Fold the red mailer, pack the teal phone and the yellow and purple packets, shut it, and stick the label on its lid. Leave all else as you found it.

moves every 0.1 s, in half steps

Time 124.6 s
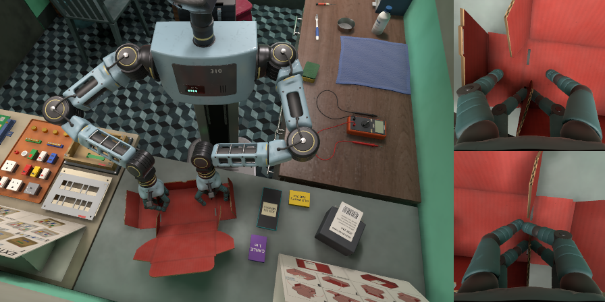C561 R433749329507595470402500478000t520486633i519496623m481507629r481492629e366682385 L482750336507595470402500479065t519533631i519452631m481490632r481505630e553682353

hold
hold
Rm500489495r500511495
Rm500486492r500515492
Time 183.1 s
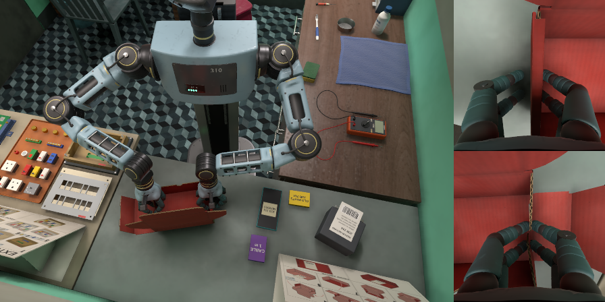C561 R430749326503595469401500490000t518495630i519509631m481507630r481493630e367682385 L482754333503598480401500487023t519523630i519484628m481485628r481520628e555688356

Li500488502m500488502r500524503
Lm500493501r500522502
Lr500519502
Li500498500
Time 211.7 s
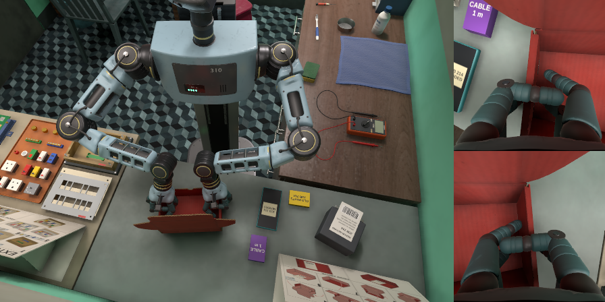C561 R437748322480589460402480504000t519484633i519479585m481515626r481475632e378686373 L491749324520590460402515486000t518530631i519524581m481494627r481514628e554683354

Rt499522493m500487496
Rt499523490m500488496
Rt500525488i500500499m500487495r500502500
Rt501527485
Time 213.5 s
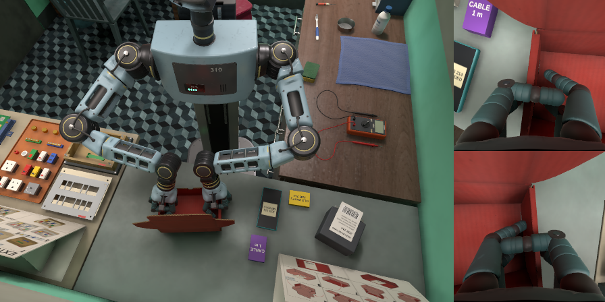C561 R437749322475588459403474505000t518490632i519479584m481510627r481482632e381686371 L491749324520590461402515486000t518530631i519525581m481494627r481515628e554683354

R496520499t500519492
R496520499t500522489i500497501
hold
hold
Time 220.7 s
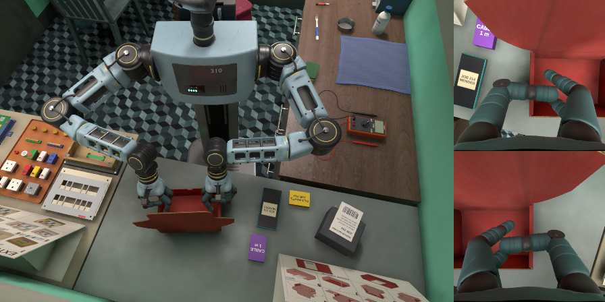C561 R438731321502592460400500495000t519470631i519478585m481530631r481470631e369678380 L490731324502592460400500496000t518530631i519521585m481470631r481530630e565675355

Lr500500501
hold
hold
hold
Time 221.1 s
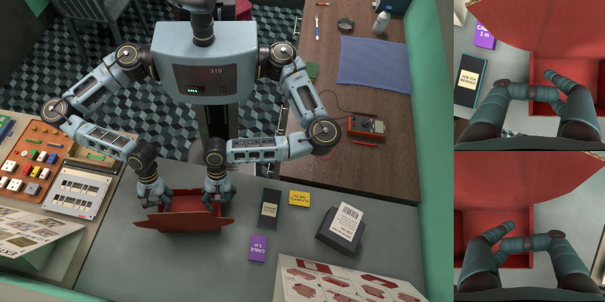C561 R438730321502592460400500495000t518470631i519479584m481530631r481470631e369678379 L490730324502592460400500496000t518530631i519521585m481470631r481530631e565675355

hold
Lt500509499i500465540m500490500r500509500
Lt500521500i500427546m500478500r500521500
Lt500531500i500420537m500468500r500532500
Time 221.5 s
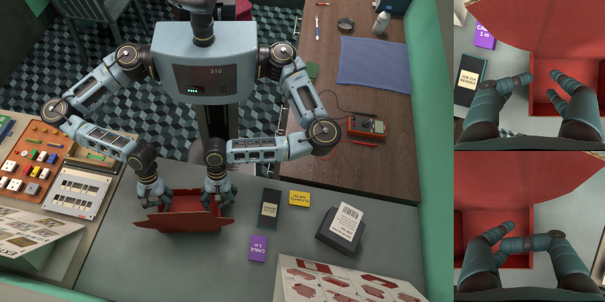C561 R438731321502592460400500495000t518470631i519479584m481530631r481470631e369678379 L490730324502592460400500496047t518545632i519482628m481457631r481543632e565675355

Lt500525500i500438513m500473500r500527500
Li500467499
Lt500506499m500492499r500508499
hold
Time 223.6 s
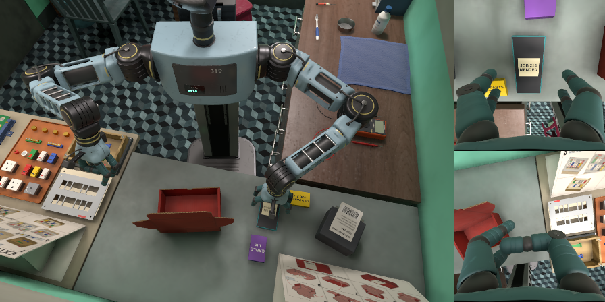C561 R404689333487594468407500537000t518470631i519479584m481530631r481470631e357663399 L534736327500600500402500522101t518559631i519441631m481441631r481558631e593672375

hold
R500498504
R500496504
hold
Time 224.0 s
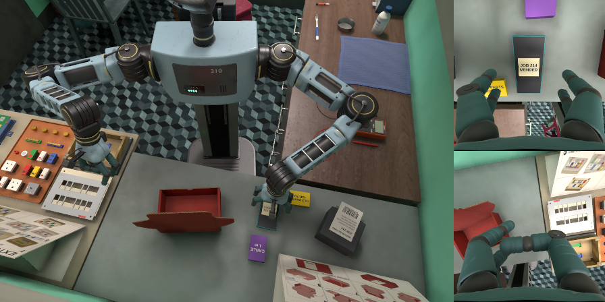C561 R404688334487594468407500537000t518470631i519479584m481530631r481470631e357663399 L534736327500600500402500522101t518559631i519441631m481441631r481558631e593672375

hold
hold
L503532503t500495500i500504500m500505500r500496500
L505566504
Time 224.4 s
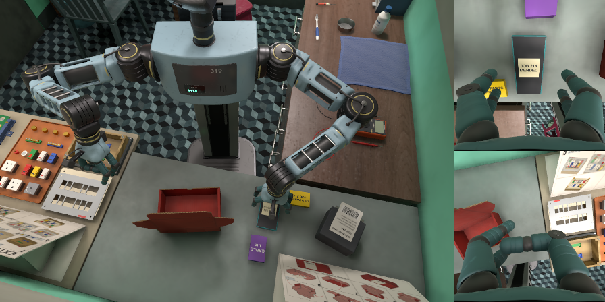C561 R404688334487594468407500537000t518470631i519479584m481530631r481470631e357663399 L535739327500600500402500522097t518556631i519443631m481444631r481556631e593672375

L504582506t500495500i500504500r500496500
L503576503i500504500m500503500r500496500
L503564503t500493501i500509501m500509501r500491501
L501554503t500499500i500502500m500501500r500498500
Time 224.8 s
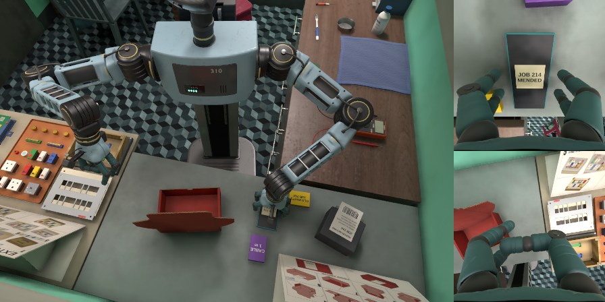C561 R404688334487594468407500537000t518470631i519479584m481530631r481470631e357663399 L535750327500600500402500522087t518551631i519448632m481448632r481551632e592677375

L501536503
hold
L501506503
hold
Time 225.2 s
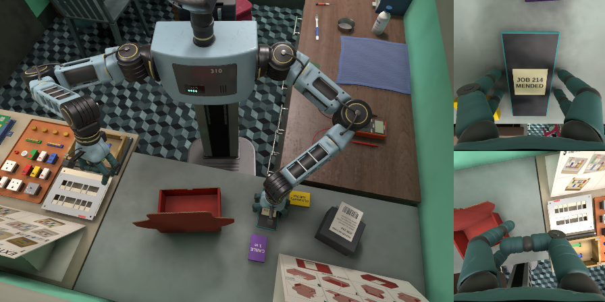C561 R404688334487594468407500537000t518470631i519479584m481530631r481470631e357663399 L535755327500600500402500522087t518552631i519449632m481448631r481551632e591679375

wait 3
Lt500495500i500504500m500504500r500496500
hold
Lt500495500m500504500
Lt500495500i500504500m500504500r500496500
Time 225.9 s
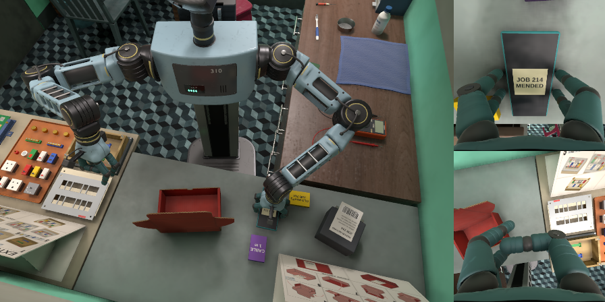C561 R404688334487594468407500537000t518470631i519479584m481530631r481470631e357663399 L535755327500600500402500522079t518547631i519452631m481451631r481548631e591679375

Lt500495500i500504500m500504500r500496500
Lt500495500i500504500m500504500r500496500
Lt500501500i500504500m500504500r500496500
Lt500502500i500504500m500504500r500496500
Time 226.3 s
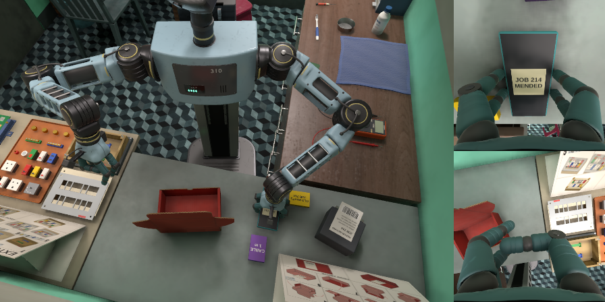C561 R404688334487594468407500537000t518470631i519479584m481530631r481470631e357663399 L535755327500600500402500522073t518543631i519454631m481455631r481544631e591679375

Li500499500m500499500r500496500
Lt500495500i500505500m500505500r500495500
Lt500489499i500514499m500515499r500486499
Lt500483499i500524498m500524498r500477498
Lt500484498i500526497m500526497r500475496
hold
Lr500476497
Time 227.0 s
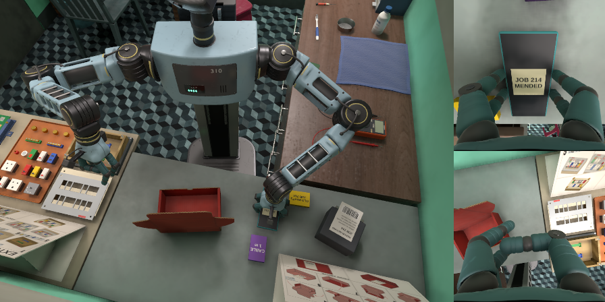C561 R404688334487594468407500537000t518470631i519479584m481530631r481470631e357663399 L535755327500600500402500522068t518541631i519456631m481457631r481541631e591679375

Lt500485499
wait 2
L499460502e504480500
L499422502
L500392500
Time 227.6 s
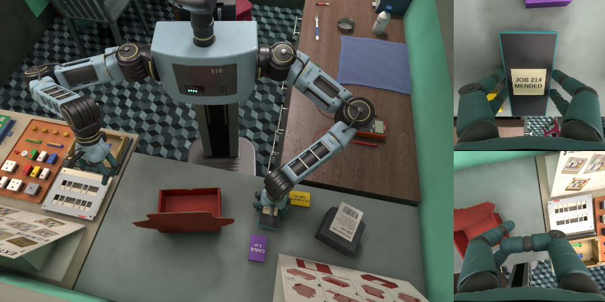C561 R404688334487594468407500537000t518470631i519479584m481530631r481470631e357663399 L535748327500600500402500522068t518541631i519457631m481457631r481541631e592676375

L494384504500502500500
L470392512500514500500
L438408524500532500500
L399440537500550500500
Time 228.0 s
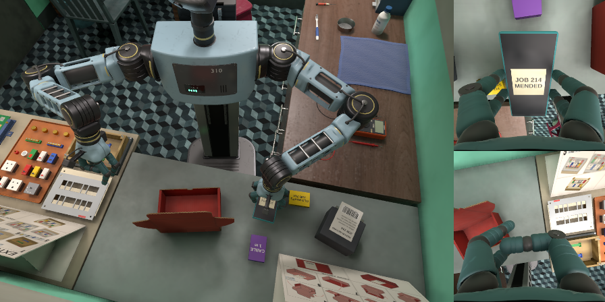C561 R404688334487594468407500537000t518470631i519479584m481530631r481470631e357663399 L529731329500600499405500532068t518541631i519457631m481457631r481541631e592671374

L370470545501564498500
L353490549503572499500e413504425
L346498545502576501500e395502422
L343500524501580503500
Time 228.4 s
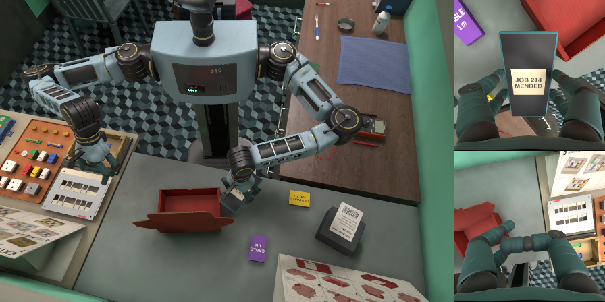C561 R404688334487594468407500537000t518470631i519479584m481530631r481470631e357662399 L504729336501600500426500568068t518541631i519457631m481457631r481541631e579671362

L344502501499582502500
L346500472499582502500
L349502452499582502500
L359510443499578502500
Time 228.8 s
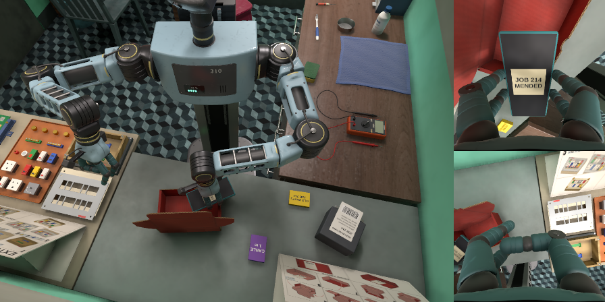C561 R404688334487594468407500537000t518470631i519479584m481530631r481470631e357663399 L479730331501600501466499594068t518541631i519457631m481457631r481541631e555671352

L374522444499572504500
L407548457499552504500
L444568473497532503500
L475578486497516503500
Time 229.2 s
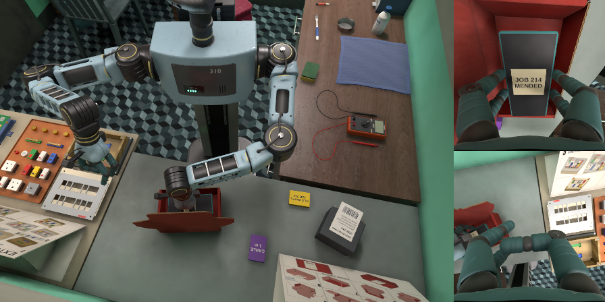C561 R403688334487594468407500537000t518470631i519479584m481530631r481470631e357663399 L463738324501600501495499600068t518541631i519457631m481457631r481541631e535674351

L493574495
L501564498
L503554499
L502546501
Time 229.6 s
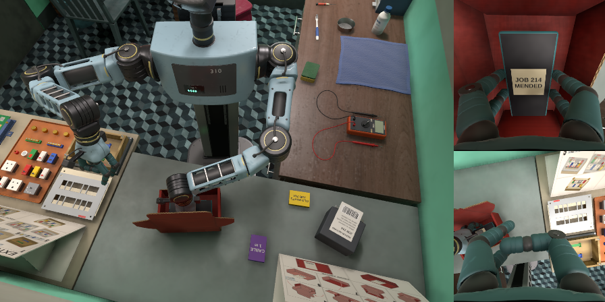C561 R404688334487594468407500537000t518470631i519479584m481530631r481470631e357663399 L462749324500600500496500600068t518541631i519457631m481457631r481541631e533679352

L504542501
L504528501
hold
hold
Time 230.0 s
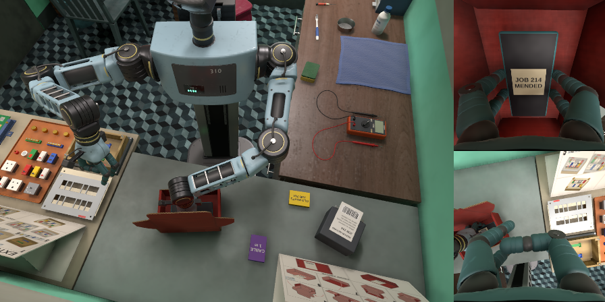C561 R404688334487594468407500537000t518470631i519479584m481530631r481470631e357663399 L463754324500600500496500600068t518541631i519457631m481457631r481541631e532682353

hold
L501498503
hold
L501500503t500492500i500513500m500513500r500488500
Lt500499500i500499500m500499500r500499500
Lt500502500i500498500m500498500r500502500
Lt500504500i500496500m500496500r500504500
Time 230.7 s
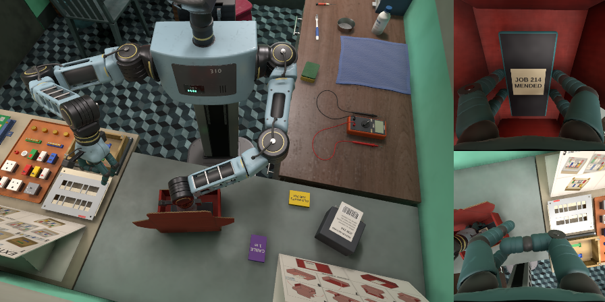C561 R404688334487594468407500537000t518470631i519479584m481530631r481470631e357663399 L463754324500600500496500600072t518542631i519454631m481455631r481543631e532682353

Lt500507500i500495500m500495500r500506500
hold
Lt500503500i500499500m500499500r500503500
Li500501500m500501500
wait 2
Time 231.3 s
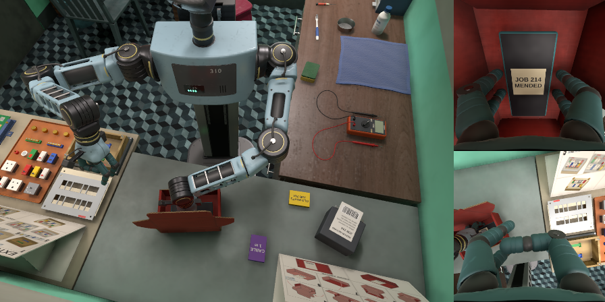C561 R404688334487594468407500537000t518470631i519479584m481530631r481470631e357663399 L463754324500600500496500600082t518549631i519451631m481451631r481548631e532682353

L502462501t500499500i500501500
L502424501
L504396501
L509390504
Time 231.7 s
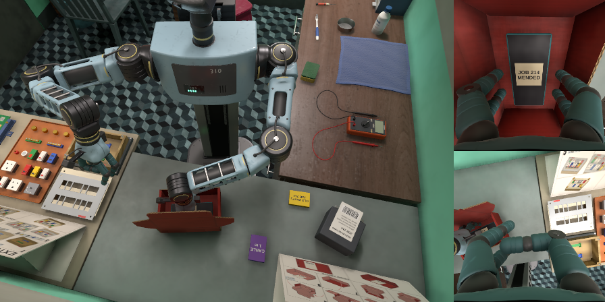C561 R404688334487594468407500537000t518470631i519479584m481530631r481470631e357663399 L463745324500600500496500600080t518548631i519452631m481452631r481548631e534678351

L534402506500502500500
L567418508501504498500
L606450512501506498500
L635480517503508499500
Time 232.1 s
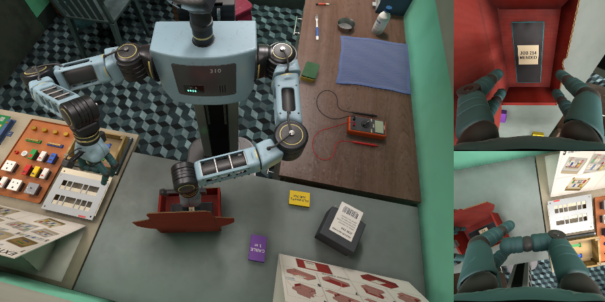C561 R403688334488594468407500537000t518470631i519479584m481530631r481470631e357663399 L469731324500600499498501600080t518548631i519452631m481452631r481548631e544671350

L651502518502508501500
L657510521502508501500
L659512521501510498500
L659514521501510498500
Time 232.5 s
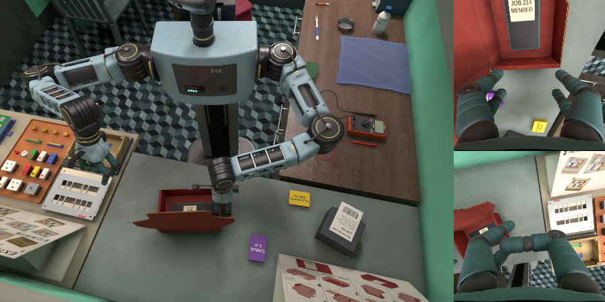C561 R404688334488594468407500537000t518470631i519479584m481530631r481470631e357663399 L497731327499600499503501600080t518548631i519452631m481452631r481548631e568671356

L659514521503510497500
L659514521503508499500
L659514521503508499500
L659514521501510498500
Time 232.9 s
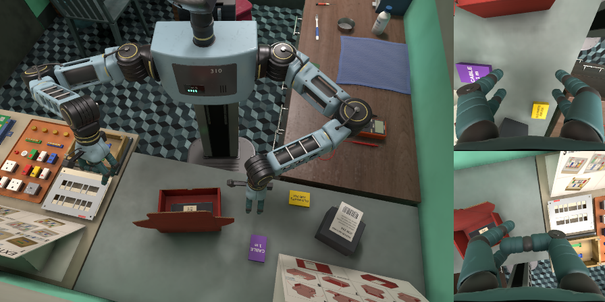C561 R404688334488594468407500537000t518470631i519479584m481530631r481470631e357663399 L523733330499600500508501600080t518548631i519452631m481452631r481548631e589670370

L659514521501510498500
L659514521501510498500
L657512521501508498500
L650512520501508498500
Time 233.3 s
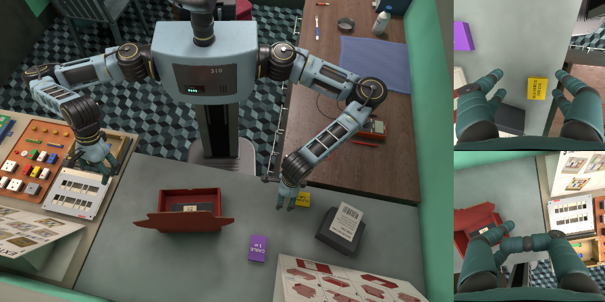C561 R404688334487594468407500537000t518470631i519479584m481530631r481470631e357663399 L549735334499600500514501599080t518548631i519452631m481452631r481548631e602669389

L608508515
hold
L520502503
hold
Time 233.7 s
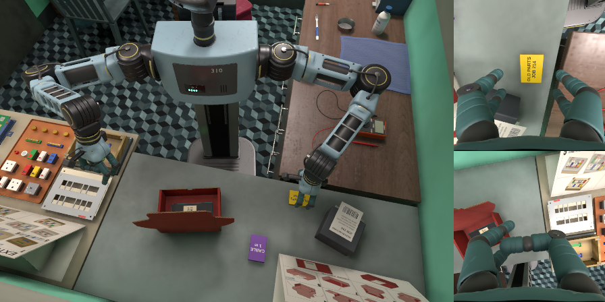C561 R404688334487594468407500537000t518470631i519479584m481530631r481470631e357663399 L563736335499600500516500599080t518548631i519452631m481452631r481548631e606668398

R499500502
hold
hold
hold
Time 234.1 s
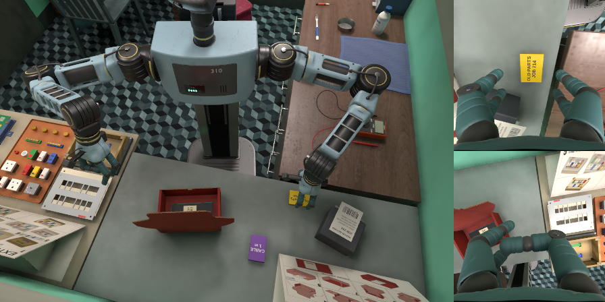C561 R404688334487594468407500537000t518470631i519479584m481530631r481470631e357663399 L563736335499600500516500599080t518548631i519452631m481452631r481548631e606668398

L499498504
hold
hold
L499498502
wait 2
L500532504t500496501i500505500m500505500r500496500
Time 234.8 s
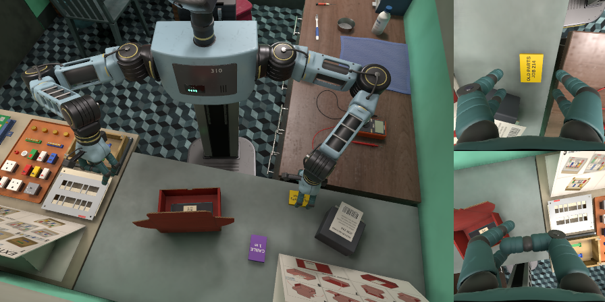C561 R404688334487594468407500537000t518470631i519479584m481530631r481470631e357663399 L562736335500600500516500599080t518548631i519452631m481452631r481548631e606668398

L501566509
L501582509t500496500
L500576506i500504500m500504500r500497500
L500564504t500492500i500512500m500512500r500488500
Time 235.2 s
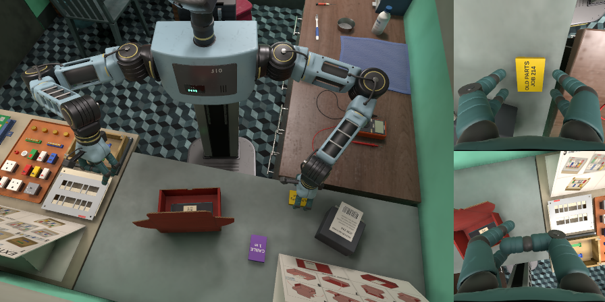C561 R404688334487594468407500537000t518470631i519479584m481530631r481470631e357663399 L563746336500600500516500599071t518543631i519456631m481456631r481545631e605671396

L499554504t500501500i500501500m500501500r500499500e493510485
L500536504t500502500i500497500m500497500e494504487
Lm500495500
Li500497500
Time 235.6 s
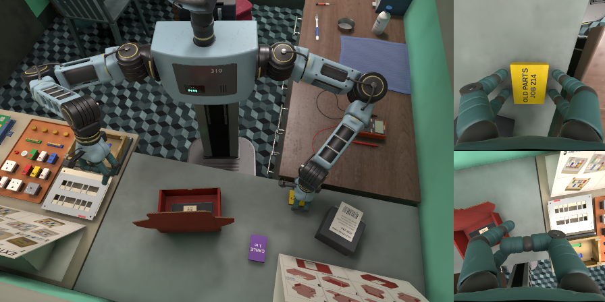C561 R404688334487594468407500537000t518470631i519479584m481530631r481470631e357663399 L563755337500600500516500599069t518543631i519458631m481458631r481542632e604672395

hold
hold
Lt500495500i500504500m500504500r500496500
hold
Li500504500m500504500
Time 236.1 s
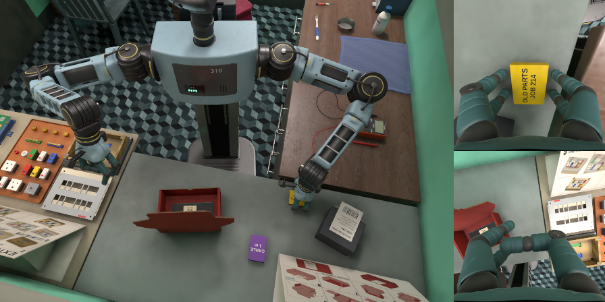C561 R404688334487594468407500537000t518470631i519479584m481530631r481470631e357663399 L563755337500600500516500599064t518540631i519459631m481460631r481541631e604672395

Lt500495500i500505500m500505500r500496500
Lt500495500i500505500m500505500r500496500
Lt500495500i500505500m500505500r500495500
Lt500495500i500505500m500505500r500495500
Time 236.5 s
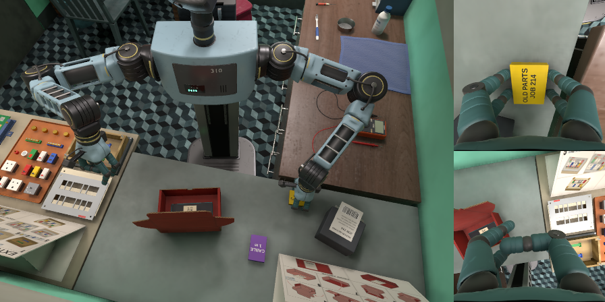C561 R404688334487594468407500537000t518470631i519479584m481530631r481470631e357663399 L563755337500600500516500599054t518534631i519464631m481464631r481537631e604672395

Lt500498500i500505500m500505500r500495500
Lt500501500i500500499m500500499r500495500
Lr500495500
L500500500500502500500t500496499i500505499m500505499r500496499
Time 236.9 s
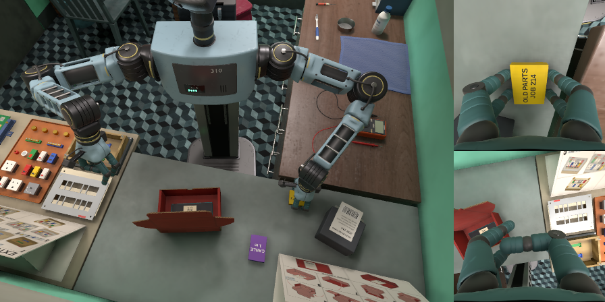C561 R404688334487594468407500537000t518470631i519479584m481530631r481470631e357663399 L563755337500600500516500599054t518534631i519465631m481465631r481534632e604672395

Lt500492499i500510499m500510499r500491498
Lt500493499i500510499m500510499
hold
hold
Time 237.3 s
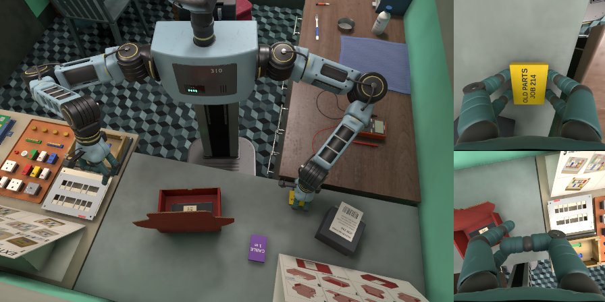C561 R404688334487594468407500537000t518470631i519479584m481530631r481470631e357663399 L563755336500600500517500599051t518532631i519466631m481466631r481533631e604672394

L499462502
L499424502
L499396502
L495388502
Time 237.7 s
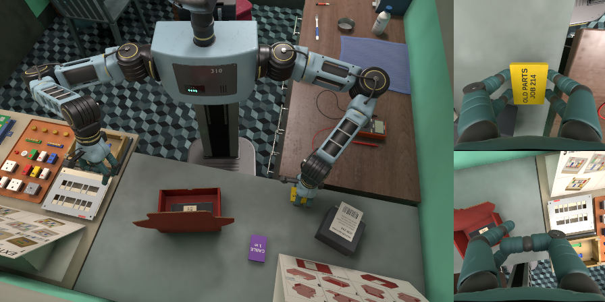C561 R404688334487594468407500537000t518470631i519479584m481530631r481470631e357663399 L562745336500600500517500599051t518532631i519466631m481466631r481533631e605670397

L472396500500498500500
L439408496502496501500
L399440490502494501500
L369468485501492498500e456500402
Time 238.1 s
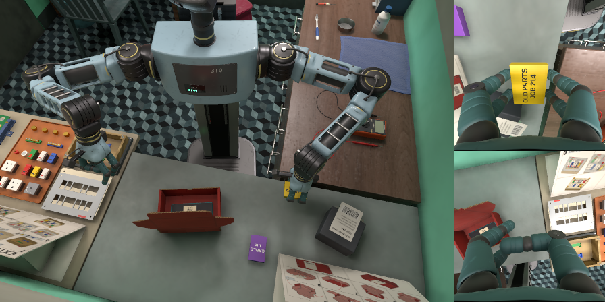C561 R404688334487594468407500537000t518470631i519479584m481530631r481470631e357663399 L554730336499600500515500599051t518532631i519466631m481466631r481533631e604667393

L350490484501492498500e437502384
L344498484500492500500
L343500486499492502500
L343500486499492502500
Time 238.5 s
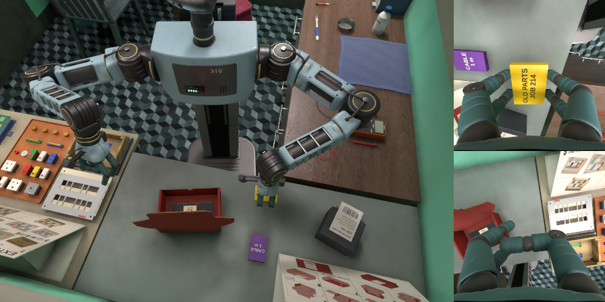C561 R404688334487594468407500537000t518470631i519479584m481530631r481470631e357663399 L529729332501600501511499599051t518532631i519466631m481466631r481533631e592668374

L341500485499492502500
L341502485499492502500
L341502485499492502500
L341502485499492502500
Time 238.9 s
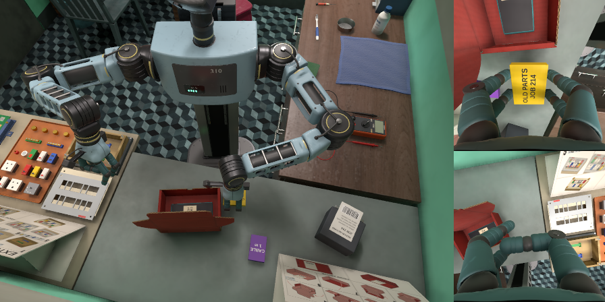C561 R404688334487594468407500537000t518470631i519479584m481530631r481470631e357663399 L499729329501600501505499600050t518532631i519466631m481466631r481533631e572670358

L341500485497490501500
L341500485497490503500
L343502486497492503500
L346504485499492504500
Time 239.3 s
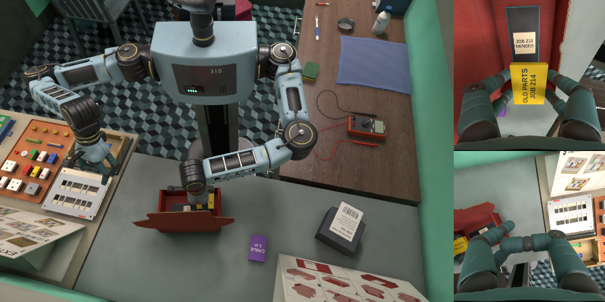C561 R404688334487594468407500537000t518470631i519479584m481530631r481470631e357663399 L472729326501600501500499600050t518532631i519466631m481466631r481533631e547671350

L358518485499492502500
L378536488
L419562493497496503500
L458578497
